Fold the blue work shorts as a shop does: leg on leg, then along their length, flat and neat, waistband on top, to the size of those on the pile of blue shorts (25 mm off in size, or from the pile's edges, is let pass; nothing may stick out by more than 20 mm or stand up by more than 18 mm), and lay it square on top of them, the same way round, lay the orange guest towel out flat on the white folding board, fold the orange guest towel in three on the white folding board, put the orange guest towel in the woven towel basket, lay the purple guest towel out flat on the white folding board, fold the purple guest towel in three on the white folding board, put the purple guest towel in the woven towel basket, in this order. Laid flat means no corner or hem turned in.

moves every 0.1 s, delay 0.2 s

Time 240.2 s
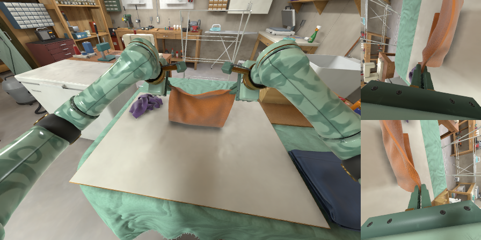C542 R552561358496569572510428569004e603560281 L490561367524569568490572431003e419561308 E508542

R497521479495500500500 L497520479495500500500
R497520479495500500500 L497521478495500501500
R497521478495499501500 L497521478495500501500
R497522477495499501500 L497521478495500501500
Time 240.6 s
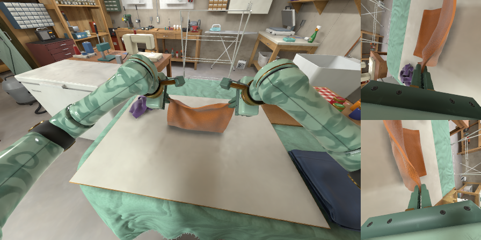C542 R550571349496574567511433574004e606564277 L489571358523574563490567426003e415565306 E508542

R497522477495500501500 L497522477495500501500
R497522477495500500500 L496522477495500501500
R496522477495500500500 L497522477495500501500
R497521477495500501500 L497522477495500501500
